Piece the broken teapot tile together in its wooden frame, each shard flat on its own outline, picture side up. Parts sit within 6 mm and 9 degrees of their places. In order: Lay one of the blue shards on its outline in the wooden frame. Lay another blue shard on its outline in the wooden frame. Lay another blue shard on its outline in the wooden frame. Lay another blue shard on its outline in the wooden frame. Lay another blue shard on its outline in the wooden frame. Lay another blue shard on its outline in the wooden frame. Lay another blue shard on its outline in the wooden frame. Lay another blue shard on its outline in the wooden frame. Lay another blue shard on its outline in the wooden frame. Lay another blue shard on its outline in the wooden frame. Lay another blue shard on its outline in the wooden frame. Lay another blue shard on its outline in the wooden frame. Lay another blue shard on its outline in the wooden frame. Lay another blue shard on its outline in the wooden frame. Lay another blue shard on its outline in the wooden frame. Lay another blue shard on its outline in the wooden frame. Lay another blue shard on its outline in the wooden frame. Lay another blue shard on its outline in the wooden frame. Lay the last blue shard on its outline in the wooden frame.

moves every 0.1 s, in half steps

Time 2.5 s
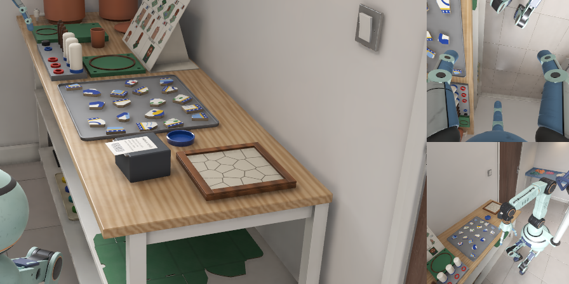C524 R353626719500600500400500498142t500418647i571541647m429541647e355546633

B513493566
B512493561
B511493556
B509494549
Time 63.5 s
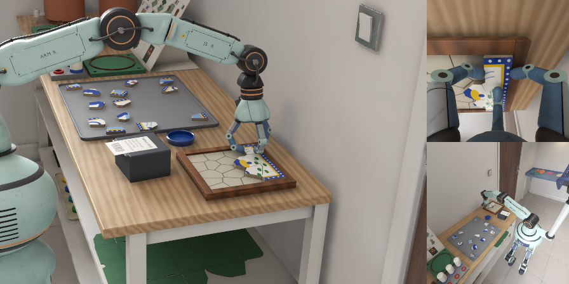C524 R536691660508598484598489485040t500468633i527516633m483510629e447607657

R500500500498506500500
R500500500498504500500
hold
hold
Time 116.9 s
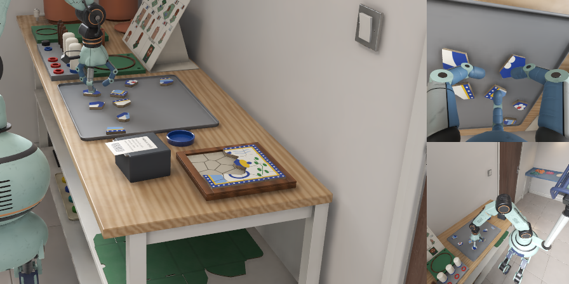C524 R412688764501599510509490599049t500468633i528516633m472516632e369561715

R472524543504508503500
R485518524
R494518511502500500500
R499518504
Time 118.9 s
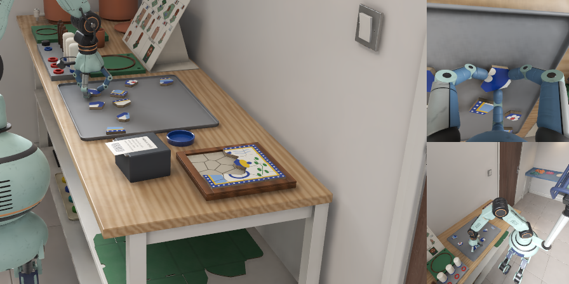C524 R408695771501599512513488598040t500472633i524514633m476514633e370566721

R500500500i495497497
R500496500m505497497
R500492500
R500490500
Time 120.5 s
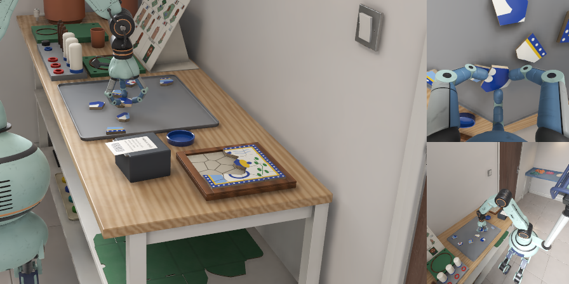C524 R444686728503600507574493567040t500473633i524515633m476515632e384560704

R584502400494546499500i496495497m504496498
R586502401496548497500
R586500401496548499500
R586500401496548499500
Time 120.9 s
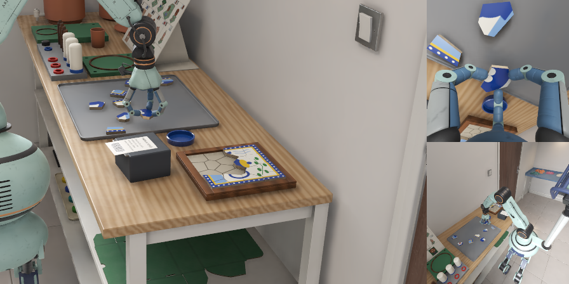C524 R462686706504600503593495537040t500473633i524515633m476515632e396563696

R586500399496548497500
R584500400496546497500
R586500401496548497500
R586502401497548496500
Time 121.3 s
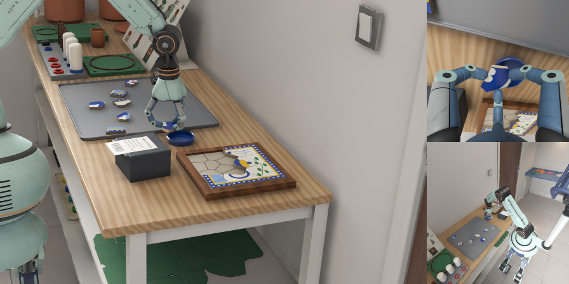C524 R478686687505600500600495506040t500472633i524515633m476515632e409569686

R586500399497548496500
R584500400497546496500
R586500401497548496500
R584500402499548496500
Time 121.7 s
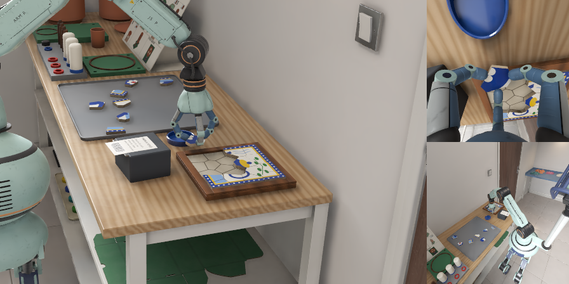C524 R499686661506600496594493466040t500472633i524515633m476515633e421578674

R582502402499546494500
R584504402497546494500
R574506413497540494500
R562510430499532494500
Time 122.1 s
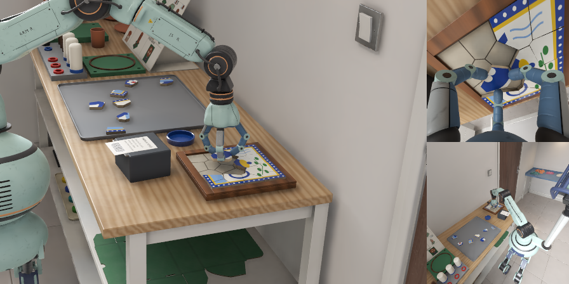C524 R517687640507599493577490437040t500472633i524515633m476515633e432593662

R543510451499524496500
R526508469498516498500
R516504484498508498500
hold
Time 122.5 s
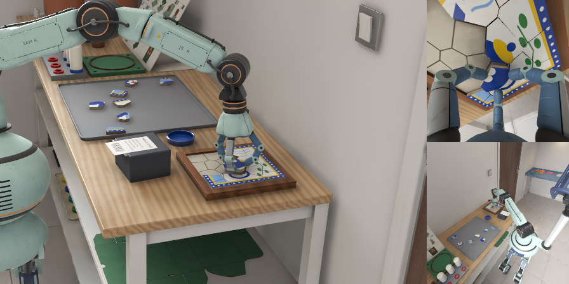C524 R523689633508599491567488427040t500472633i524515633m476515633e436603656

hold
R500500500m503496498
hold
R498502500500500498500
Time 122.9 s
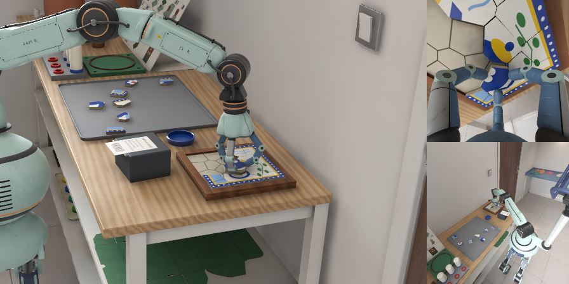C524 R524689632508599491567488427040t500472633i524514633m476514633e436603656

R498504502499504496500
R498508502
R500510500
R500512500
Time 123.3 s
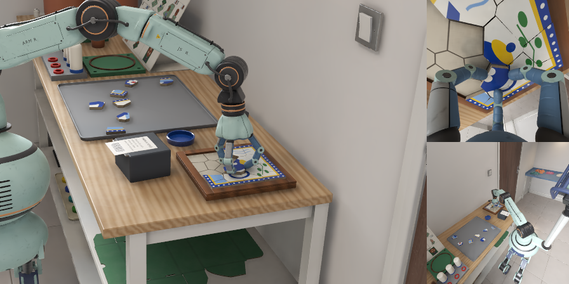C524 R523691632510599490566486426040t500472633i524514633m476514633e436602657

R500508500
R500504500
hold
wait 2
Rt500503499i498498499m501498499
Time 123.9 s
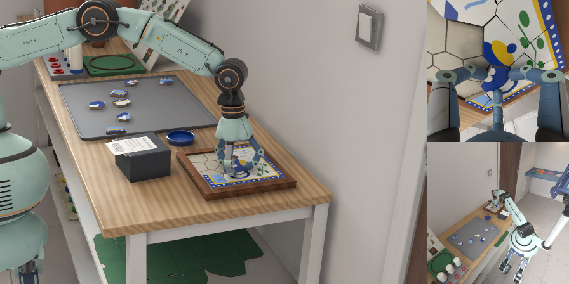C524 R523692632510599490566486426040t500472633i524514633m476514633e436602657

R500498500t500501500i499500500m501500500
R500496500t500498500i502501500m498501500
R500494500t500495500i504502500m496502500
R500490500t500493503i507503504m493503504
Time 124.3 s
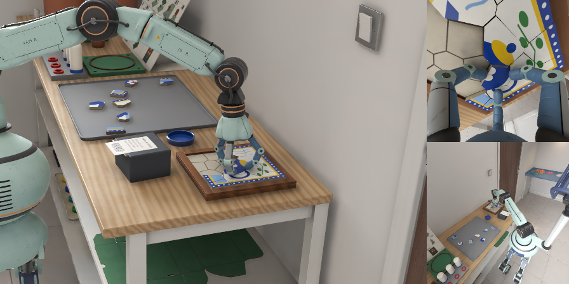C524 R523691632510599490566486426043t500471633i525515633m475515633e436602657

R500486502t500495502i505502503m495503503
R496484512500498500500
R491482525500494500500m499500501
R483482550502488502500
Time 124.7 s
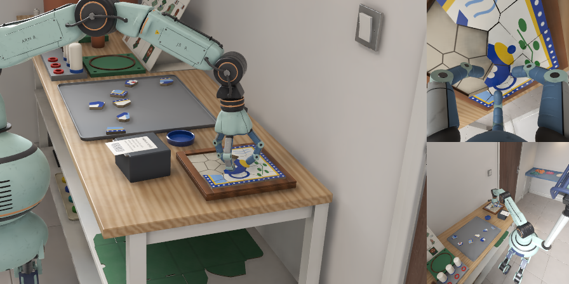C524 R523688634510599490567486427053t500466635i530517636m470518636e435598659

R476482575501484504500
R468486601503478504500t500499501
R462494618503474504500
R461498626504472503500
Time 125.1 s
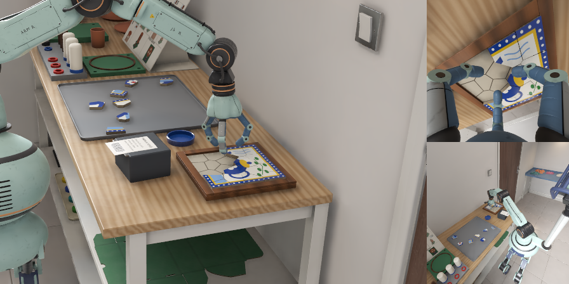C524 R516685656509599493578489439054t500465636i530517636m470517636e430589670

R461500628506472503500
R459500628505472505500
R459500624505472505500
R459500626506474503500
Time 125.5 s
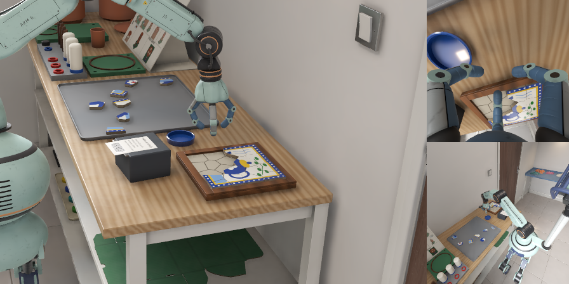C524 R507685684508600498590492457054t500465636i530517636m470517636e424583684

R459500628506472503500
R461500624506472503500
R461500626506472503500
R461500626506472501500
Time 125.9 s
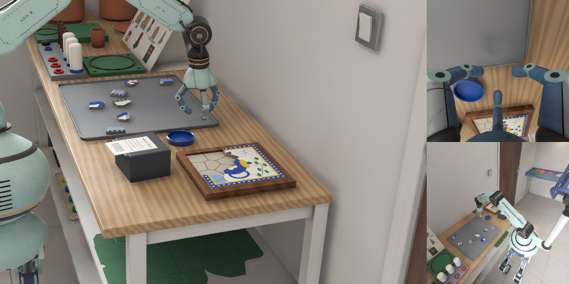C524 R498685712506600503597495476054t500465636i530517636m470517636e418582697

R461498624506472501500
R459500626506472501500
R459502626506474501500
R459500628506472501500
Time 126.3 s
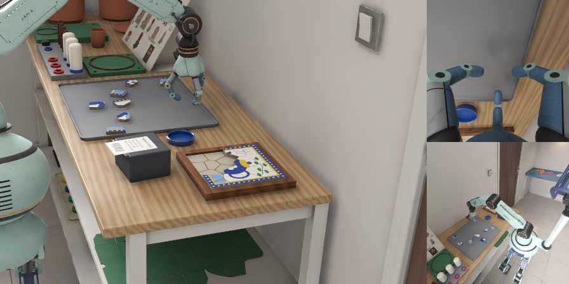C524 R490685737505600507600495495054t500465636i530517636m470517636e413583708

R461500624506472501500
R461500628506472499500
R461500626506472499500
R461500624508472499500
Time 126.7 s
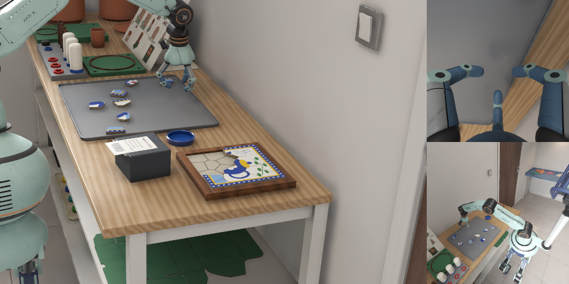C524 R480685769503599512598495518054t500465636i530517636m470517636e409589719

R461502624508474499500
R461506624506474497500
R462512618506474497500
R469520597506478497500
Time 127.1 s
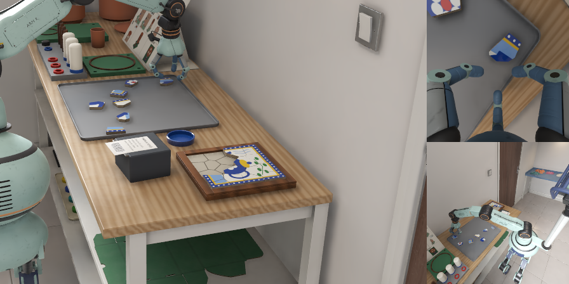C524 R471686796501599517592492538054t500465636i530517636m470517636e407600730

R478526572506484499500
R486524547504490499500
R492518527502494498500
R496516512
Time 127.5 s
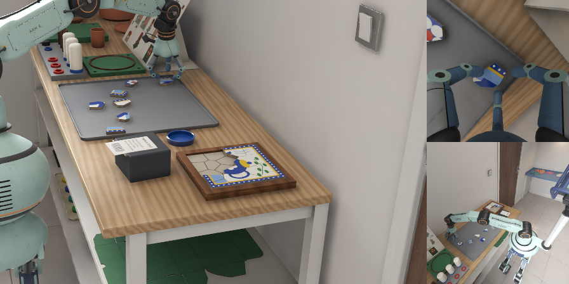C524 R468691807501598519589490545054t500465636i530517636m470517636e407610735

R500518502
R502514500
R502510500
hold
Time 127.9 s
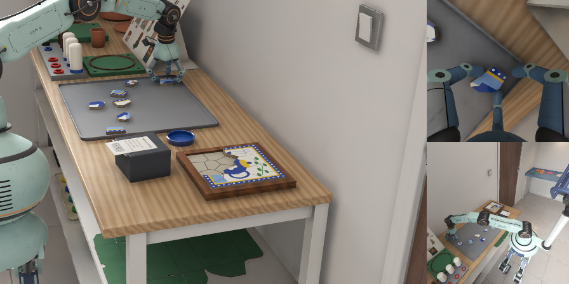C524 R468694808501598519588490546054t500465636i530517636m470517636e408612735

hold
hold
Rt500506496i496497497m509495496
hold
Ri496498497m503498497
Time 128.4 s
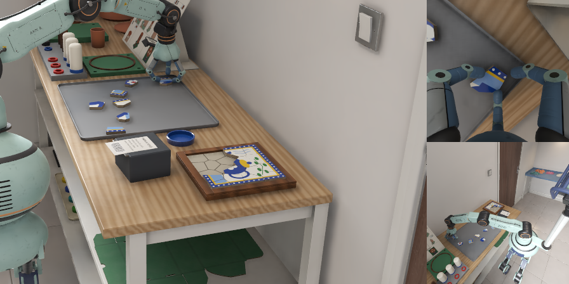C524 R468694807501598519588490546047t500468634i527516634m474516635e408612735

Rt500498501i497499499m496501501
Rt500498502m497500500
Rt500500501i496498498m502498499
Rt500504498i494497497m506496496
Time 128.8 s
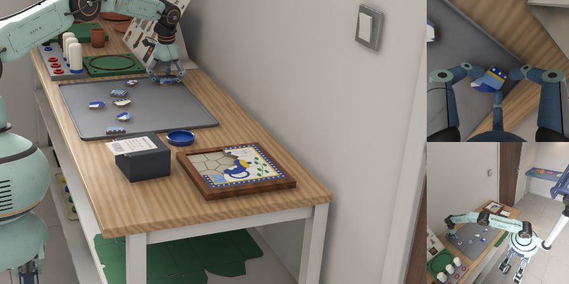C524 R468694807501598519588490546047t500466635i524514632m472517634e408612735

Rt500506497i494496497m507496496
R500498500i496498499m504497497
R500494500t500506497i497498500m505495497
R500490500t500506496i497498499m505493496
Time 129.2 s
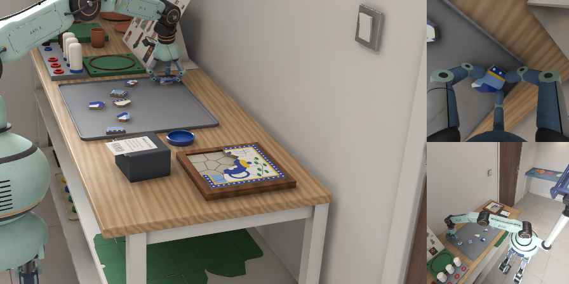C524 R468694807501598519588490546041t500468634i519511630m474518633e408612735

R500486500
R501482494500498500500
R502480484500496500500
R507476465498492500500
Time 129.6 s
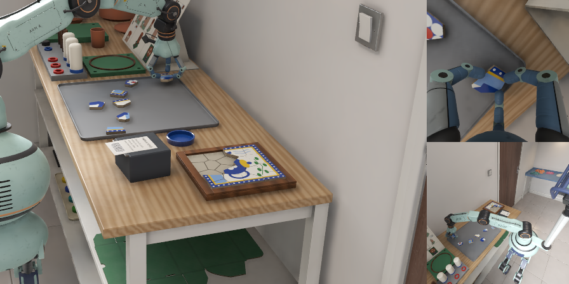C524 R468691807501598520588490547039t500468633i517510629m474518633e407608734

R512474439498484500500
R518476414498476500500
R523484388496470497500
R527492376494468497500t500506498m505491497
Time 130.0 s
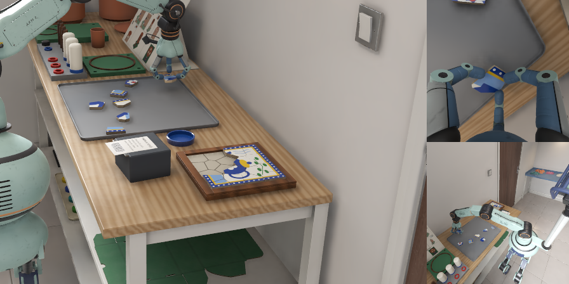C524 R472686788499598518578490561039t500468633i517510629m474518633e407595726

R525498374494466499500
R525500372496466499500
R527500372496466499500
R527500372496466501500
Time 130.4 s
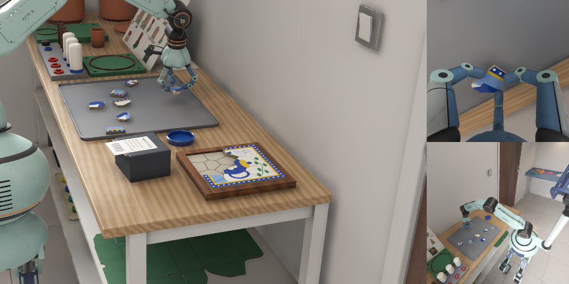C524 R477685760496599515560490579039t500468633i517510629m474517633e410585715

R527500372496466501500
R527500370496466499500
R525500374496466499500
R525498374496466501500
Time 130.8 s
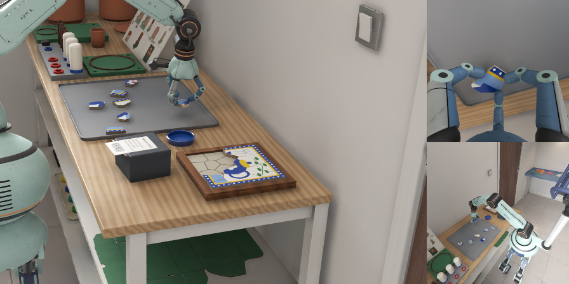C524 R483685731492599512538492592039t500468633i517510629m474517633e414581703

R527500372496466501500
R527500374498466500500
R527500374498466502500
R527500372498466502500m506491495
